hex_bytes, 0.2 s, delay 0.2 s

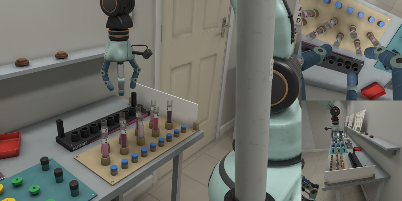R -90 310 813, 0 100 -1, -78 0 -63, 56, tips 0 -44 147, 28 16 147, -28 16 147. Base. Camera 546, 0 40 92, 100 -1 0

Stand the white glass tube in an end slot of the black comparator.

7537918CA8047F584CC358008027F37C57E27E783B7E27E7800800800
